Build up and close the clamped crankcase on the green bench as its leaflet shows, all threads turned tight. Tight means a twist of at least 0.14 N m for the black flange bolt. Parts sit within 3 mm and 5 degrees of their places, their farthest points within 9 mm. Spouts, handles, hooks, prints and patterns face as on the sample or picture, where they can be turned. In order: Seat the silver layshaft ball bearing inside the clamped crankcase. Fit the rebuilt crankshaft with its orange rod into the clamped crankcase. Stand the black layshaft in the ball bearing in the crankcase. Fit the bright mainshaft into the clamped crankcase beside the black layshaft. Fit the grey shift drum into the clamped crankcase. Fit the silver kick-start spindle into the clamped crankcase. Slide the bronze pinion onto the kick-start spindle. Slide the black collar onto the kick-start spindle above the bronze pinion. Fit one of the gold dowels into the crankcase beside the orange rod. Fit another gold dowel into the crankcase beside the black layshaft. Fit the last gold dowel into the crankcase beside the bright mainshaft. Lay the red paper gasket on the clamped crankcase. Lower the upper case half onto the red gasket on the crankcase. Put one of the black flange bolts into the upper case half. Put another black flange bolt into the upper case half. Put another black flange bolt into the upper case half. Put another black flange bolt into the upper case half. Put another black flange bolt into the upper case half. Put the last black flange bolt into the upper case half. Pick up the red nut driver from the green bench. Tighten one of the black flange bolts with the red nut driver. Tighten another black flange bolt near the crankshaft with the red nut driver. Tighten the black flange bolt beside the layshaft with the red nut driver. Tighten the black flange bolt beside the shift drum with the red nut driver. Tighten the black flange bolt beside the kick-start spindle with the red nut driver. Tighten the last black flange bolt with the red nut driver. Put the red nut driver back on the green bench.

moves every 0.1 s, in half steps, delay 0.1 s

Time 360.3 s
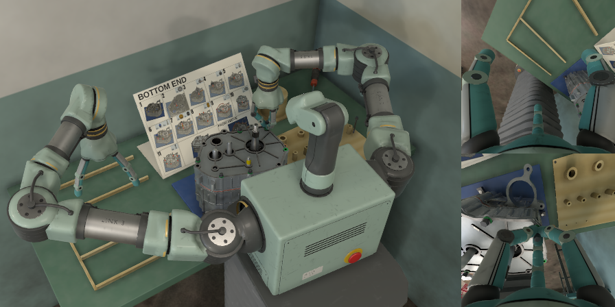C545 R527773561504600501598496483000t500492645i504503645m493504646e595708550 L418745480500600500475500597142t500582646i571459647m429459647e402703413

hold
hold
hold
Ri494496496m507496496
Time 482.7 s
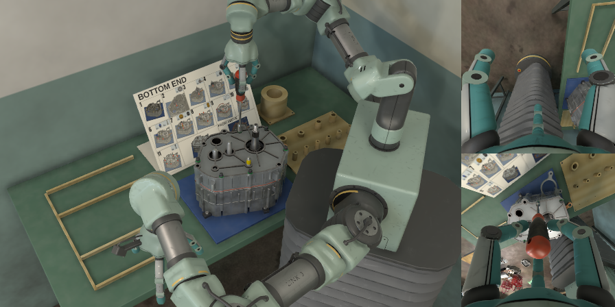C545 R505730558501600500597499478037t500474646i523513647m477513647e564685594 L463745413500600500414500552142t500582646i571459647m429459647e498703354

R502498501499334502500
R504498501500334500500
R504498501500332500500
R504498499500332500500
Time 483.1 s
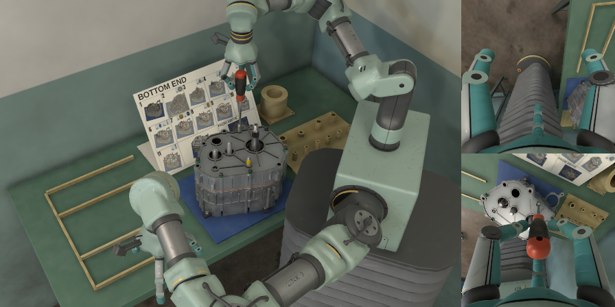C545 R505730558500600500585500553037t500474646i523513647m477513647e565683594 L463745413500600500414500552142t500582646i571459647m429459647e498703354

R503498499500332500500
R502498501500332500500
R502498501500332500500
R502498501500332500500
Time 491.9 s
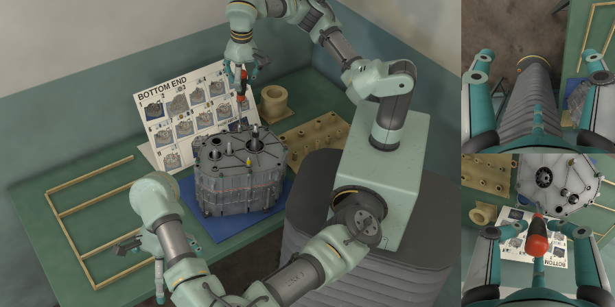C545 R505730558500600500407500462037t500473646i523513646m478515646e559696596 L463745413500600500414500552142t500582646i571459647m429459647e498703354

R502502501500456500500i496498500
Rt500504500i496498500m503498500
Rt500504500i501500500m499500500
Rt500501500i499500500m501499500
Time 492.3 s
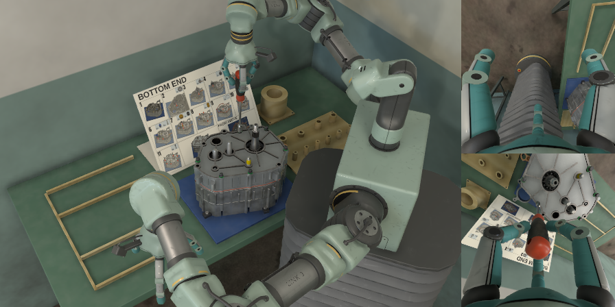C545 R505731558500600500419500441031t500477646i520512647m479512646e560695596 L463745413500600500414500552142t500582646i571459647m429459647e498703354

Rt500503499i494497498m506497498
Rt500507497i488493495m511494495
Rt500509496i486492494m514492494
R504498499t500509496i487493494m513493494
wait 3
R502488501
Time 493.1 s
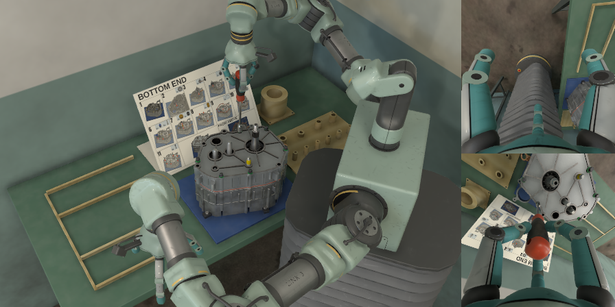C545 R505731558500600500419500441027t500479646i519510646m480510646e560695596 L463745413500600500414500552142t500582646i571459647m429459647e498703354

R502476501500498500500
R499464497500486500500
R496458492500466500500t500508497i488494495m512494495
R489458483500434500500
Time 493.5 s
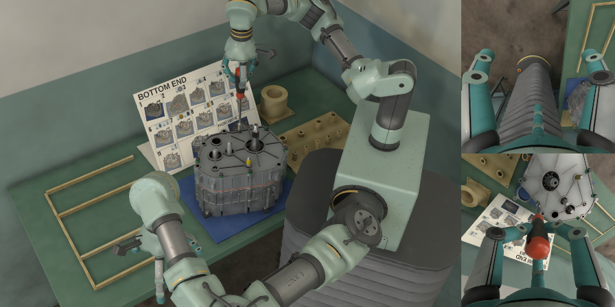C545 R505727558500600500423500436022t500482645i516509645m483509645e560692595 L463745413500600500414500552142t500582646i571459647m429459647e498703354

R481464476500402500500
R476472472500378500500
R473476469500364500500
R471480468500360500500
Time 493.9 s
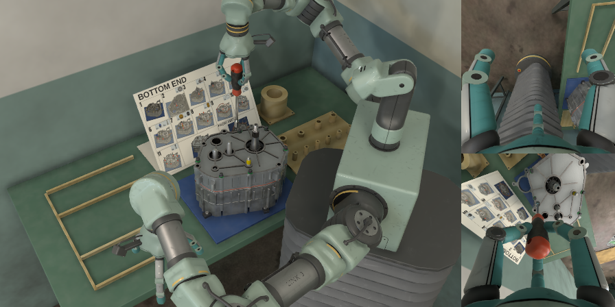C545 R501722554501600500470500404024t500481645i518509646m481510646e557685591 L463745413500600500414500552142t500582646i571459647m429459647e498703354

R470484466499356502500
R470486466499356502500
R469488468499356502500
R469490468500356500500
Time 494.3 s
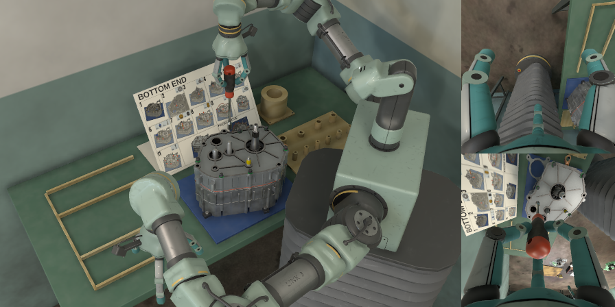C545 R497721549500600500537500407027t500480646i519510647m480510646e554681587 L463745413500600500414500552142t500582646i571459647m429459647e498703354

R469492468502356501500i486494493m515493493
R469494468502354501500
R469496468499354502500
R469496468499354502500
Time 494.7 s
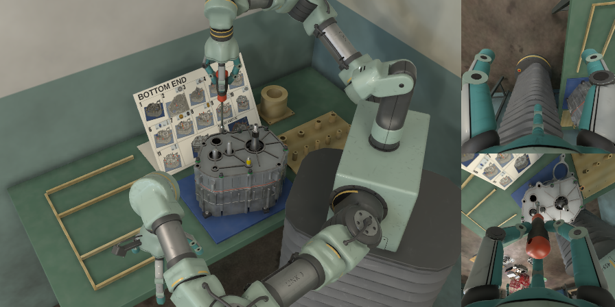C545 R492720544500600500591500459027t500480646i519510646m480511646e550677581 L463745413500600500414500552142t500582646i571459647m429459647e498703354

R469498468500356500500
R470498466500356500500
R470500466500356500500
R470500466500354500500
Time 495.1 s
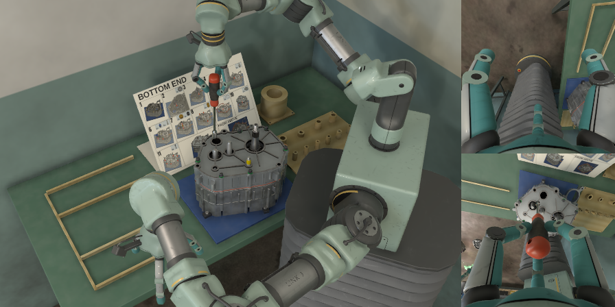C545 R486720538500600500594500535027t500480646i519510646m480511646e546675576 L463745413500600500414500552142t500582646i571459647m429459647e498703354

R470500466499354502500
R470500466499354502500i485495493
R472502466499356502500
R472504466500356500500
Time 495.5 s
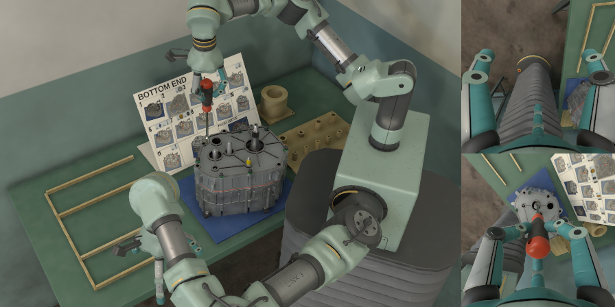C545 R480720532500600500533500594027t500480646i519510646m480511646e541673568 L463746412500600500414500552142t500582646i571459647m429459647e498703354

R472508464500356500500
R474514467500362500500
R475518470500374500500
R482524479499406502500
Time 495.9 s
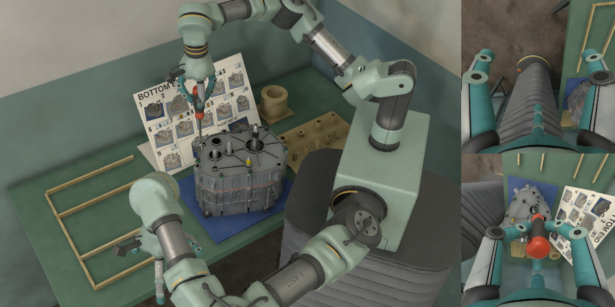C545 R476722527500600500468500595027t500480646i519510646m480511646e537673564 L463746412500600500414500552142t500582646i571459647m429459647e498703354

R490524486499440502500
R498520495
R503510499500486500500
R504504501
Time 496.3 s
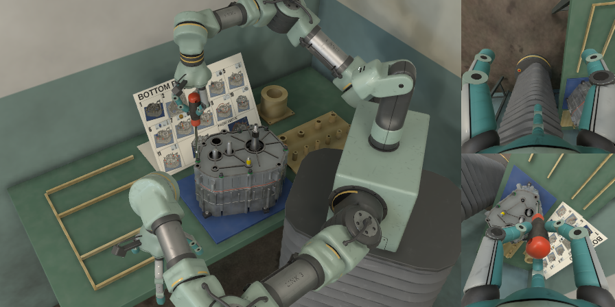C545 R474726525500600500438500578027t500480646i519510646m480511646e534675562 L463745413500600500414500552142t500582646i571459647m429459647e498703354

hold
hold
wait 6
R504498506
R504500508
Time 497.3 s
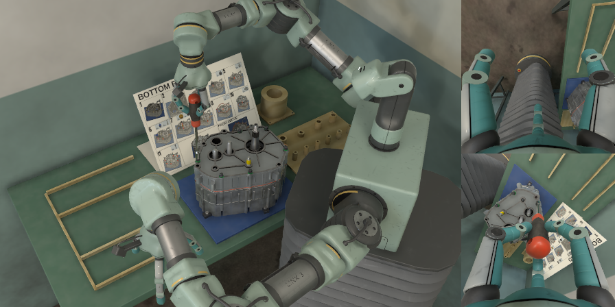C545 R474727525500600500437500578027t500480646i519510646m480511646e534675562 L463745412500600500414500552142t500582646i571459647m429459647e498703354

hold
Rt500508497i485496493m516493492
hold
hold
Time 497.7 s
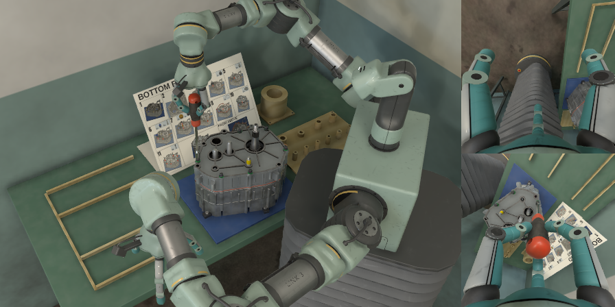C545 R474727525500600500437500578027t500480646i518510646m480511646e534675563 L463745413500600500414500552142t500582646i571459647m429459647e498703354

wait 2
R504498501
R504500501
R504502501
R504504501
R504502501500502500500
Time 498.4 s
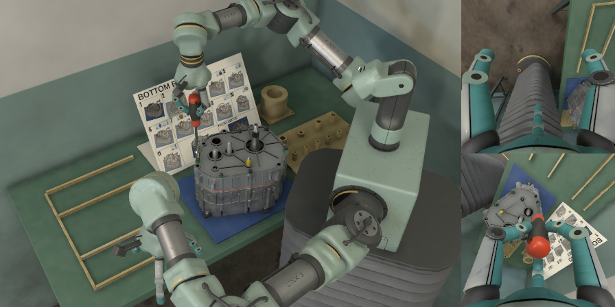C545 R474727526500600500437500578027t500480646i518511646m480511646e534675563 L463745412500600500414500552142t500582646i571459647m429459647e498703354

R504502501500512500500
R504502501500518500500
R504504501500500500500
R504504501500476500500
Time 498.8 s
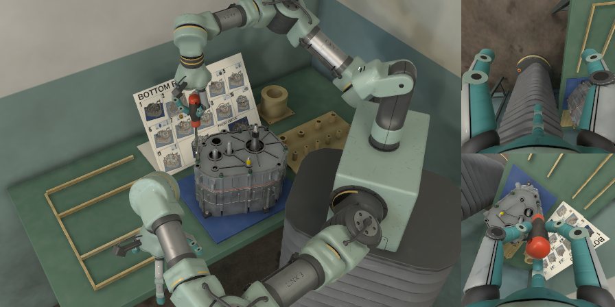C545 R474728526500600500441500581027t500480646i518511646m480511646e534676563 L463745412500600500414500552142t500582646i571459647m429459647e498703354

R504506501500478500500
R504506501500494500500
R504506501500506500500
Rm517494493
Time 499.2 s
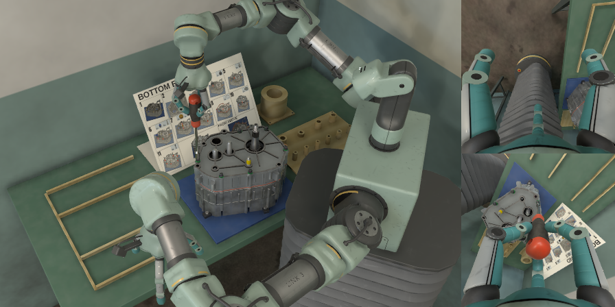C545 R474728525500600500435500576027t500480646i518511646m480511646e534676563 L463745412500600500414500552142t500582646i571459647m429459647e498703354

hold
hold
R504498501
hold
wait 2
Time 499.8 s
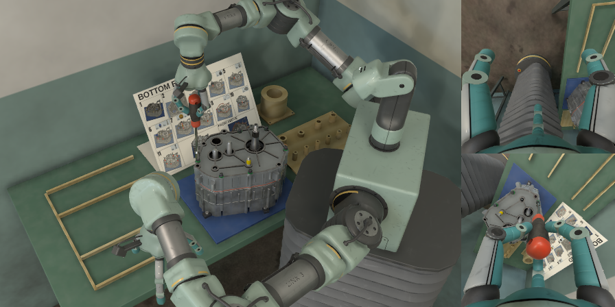C545 R474728525500600500437500578027t500480646i518511646m480511646e534676563 L463746413500600500414500552142t500582646i571459647m429459647e498703354

R504498501
hold
R504498501500510500500
R504498501499532502500
R504498501499554502500
R504498501499568502500
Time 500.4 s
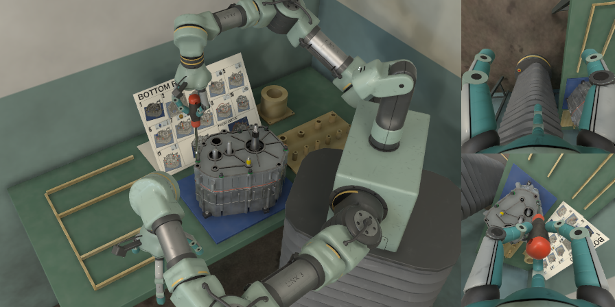C545 R474728525500600500441500581027t500480646i518511646m480511646e534676563 L463745412500600500414500552142t500582646i571459647m429459647e498703354

R504498501500574500500
R504500501500576500500
R502500501500578500500
R502500501500578500500
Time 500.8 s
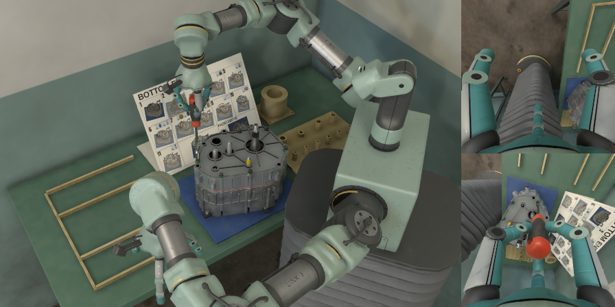C545 R474728526500600500480500598027t500480646i518511646m480511646e534676563 L463745412500600500414500552142t500582646i571459647m429459647e498703354

R502500501500578500500
R504502501499578502500
R504502501499566502500
R504504501499544502500
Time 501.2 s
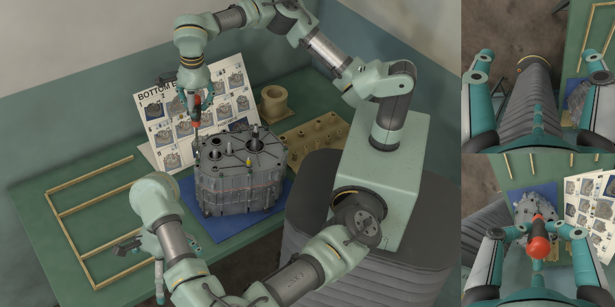C545 R474728525500600500516500599027t500480646i518511646m480511646e534676563 L463745412500600500414500552142t500582646i571459647m429459647e498703354

Rt499506497m517494492
hold
R503506503
hold
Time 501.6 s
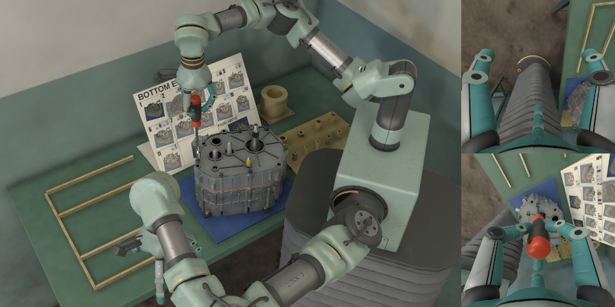C545 R474728525499600500535500594027t500480645i519511646m480511646e534677563 L463745412500600500414500552142t500582646i571459647m429459647e498703354

R503506503498500499500
hold
R502504501
hold
hold
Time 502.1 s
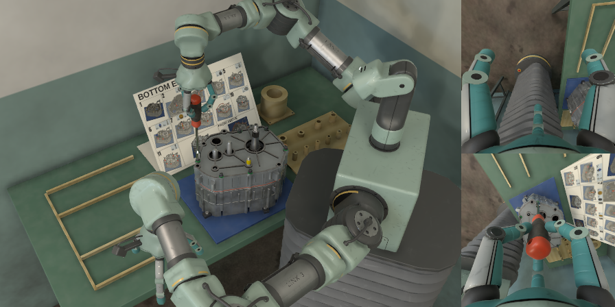C545 R474728526499600500536501593027t500480645i519511646m480512646e534677564 L463745412500600500414500552142t500582646i571459647m429459647e498703354

R504504501500510500500
R504500501500530500500
R504498501500552500500
R504498501500568500500
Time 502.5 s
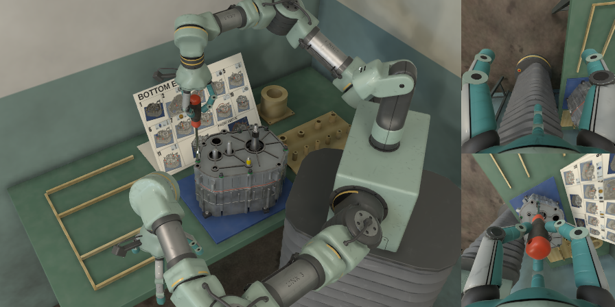C545 R474728525500600500544500590027t500480645i519511646m480512646e534677563 L463745412500600500414500552142t500582646i571459647m429459647e498703354

R504500501500574500500
R504500501500576500500
R504500501500578500500
R504500501500578500500
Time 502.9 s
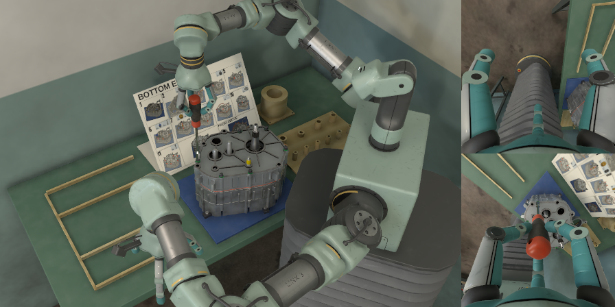C545 R474728525500600500571500570027t500480645i519511646m480512646e534677563 L463746413500600500414500552142t500582646i571459647m429459647e498703354

R504500501499578502500
R504500501499578502500
R504502501499566502500
R504502501498546499500
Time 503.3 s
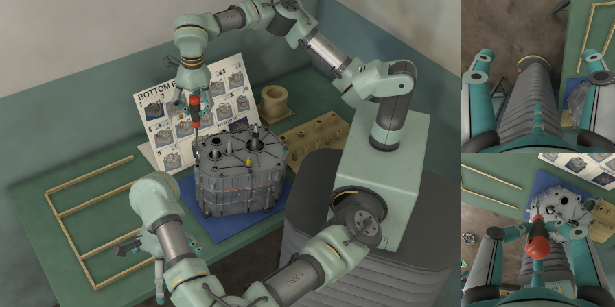C545 R474728525500600500594500535027t500480645i519511646m480512646e533678564 L463745412500600500414500552142t500582646i571459647m429459647e498703354

R501504503
R501504503
R502504501500502500500
hold
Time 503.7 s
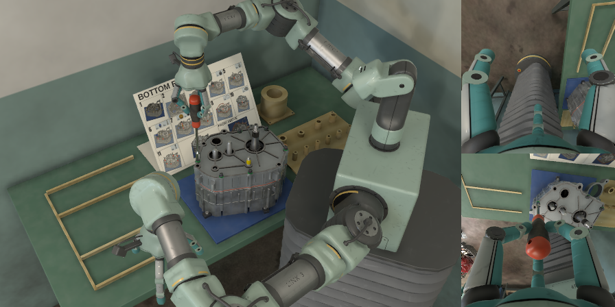C545 R474728525500600499599500516027t500480645i519511646m480512646e533678564 L463745412500600500414500552142t500582646i571459647m429459647e498703354

R504504501
hold
hold
R503498503
R503492503
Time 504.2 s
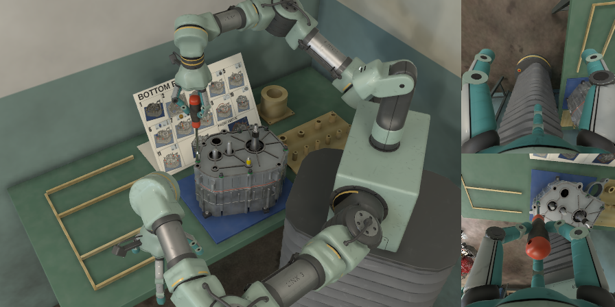C545 R474728525500600500599500515027t500480645i519511646m480512646e533678564 L463745412500600500414500552142t500582646i571459647m429459647e498703354

R501488503
R501484503
R504482501t499506498i484496493m516493493
hold
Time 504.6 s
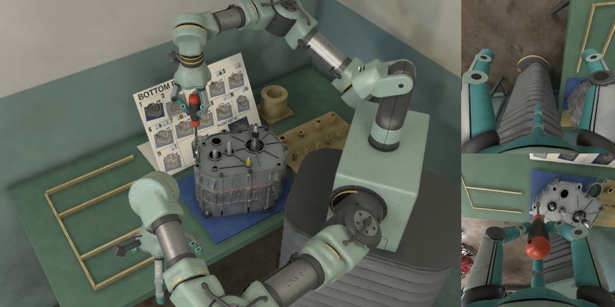C545 R474727526500600500599500516027t500480645i519511646m480511646e533678564 L462746413500600500414500552142t500582646i571459647m429459647e498703354

hold
hold
hold
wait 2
R502498501
